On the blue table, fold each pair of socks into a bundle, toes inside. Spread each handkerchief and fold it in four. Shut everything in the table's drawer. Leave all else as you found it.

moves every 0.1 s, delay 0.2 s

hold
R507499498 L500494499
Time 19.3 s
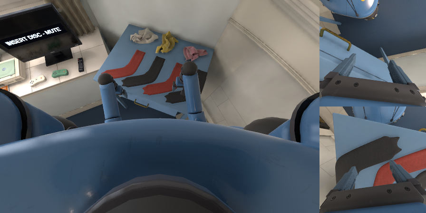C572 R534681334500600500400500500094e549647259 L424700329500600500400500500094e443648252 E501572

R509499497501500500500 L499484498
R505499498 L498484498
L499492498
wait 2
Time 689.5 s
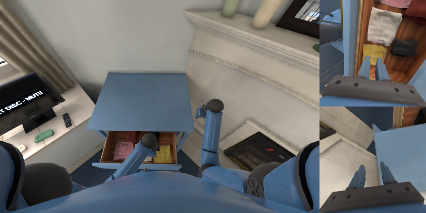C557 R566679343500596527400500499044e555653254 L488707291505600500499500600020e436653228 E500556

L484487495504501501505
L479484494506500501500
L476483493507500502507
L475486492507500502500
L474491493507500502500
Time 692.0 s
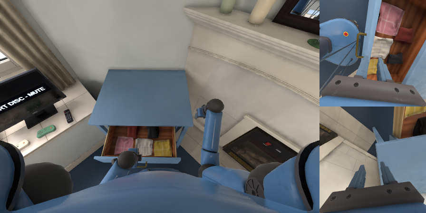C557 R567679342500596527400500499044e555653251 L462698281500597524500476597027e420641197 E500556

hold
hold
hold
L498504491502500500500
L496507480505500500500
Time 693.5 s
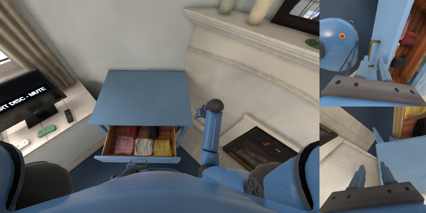C557 R566679343500596527400500499044e555653254 L459714269499592539499461592027e393633211 E500556

L500517501
L500515503
L500514505
L501513506
L500512506
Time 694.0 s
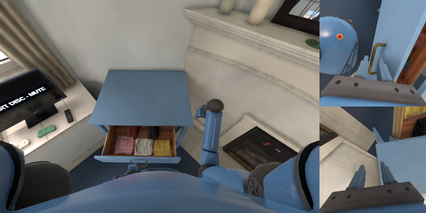C557 R566679343500596527400500499044e555653254 L459724270499591540499460591027e394635215 E500556

L500511507
L500509506
L500507504
L500503502
L500500501
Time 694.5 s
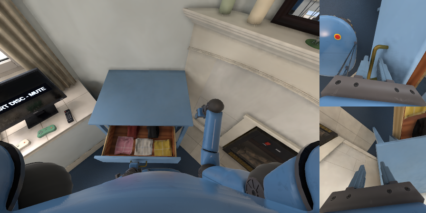C557 R566679343500596527400500499044e555653254 L459730274499591540499460591027e402638208 E500556

hold
hold
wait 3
L500500499
hold
hold
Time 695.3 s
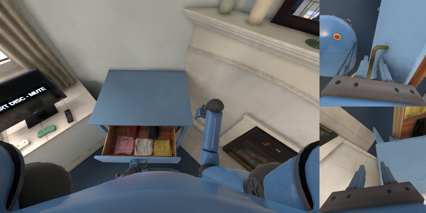C557 R566679343500596527400500499044e555653254 L459731274499591540499460591027e404638208 E500556

hold
L500500500500500500473
hold
hold
hold
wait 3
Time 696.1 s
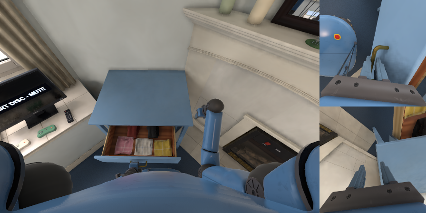C557 R566679343500596527400500499044e555653254 L459731273499592540499460592010e403638208 E500556

hold
hold
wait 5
L500498503
L500498506501500499500
L500498510
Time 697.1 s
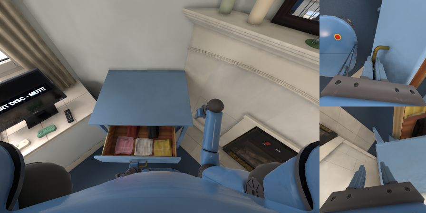C557 R566679343500596527400500499044e555653254 L459731274499592540500460592010e403638208 E500556

L500497513502499499500
L501497516503499499500
L501497519504499499500
L501497523504499499500
L501497526504499500500
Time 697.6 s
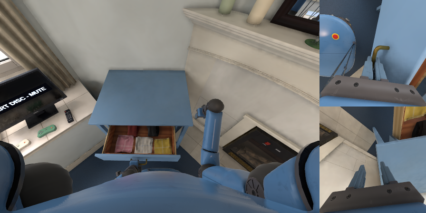C557 R566678343500596527400500499044e555653255 L459731278500591541500459591010e409639204 E500556

L501497528504499500500
L501497530504499500500
L501497532504499500500
L501497532504499500500
L501497532504499500500
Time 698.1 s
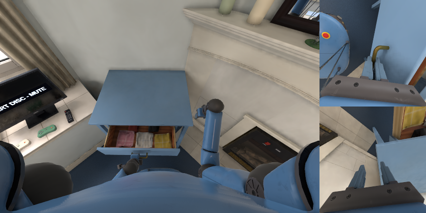C557 R566678343500596527400500499044e555653255 L459731289500590544500456590010e421642202 E500556

L501497531504499500500
L501497531505499500500
L501497531
L501497532504499500500
L501497532504499500500
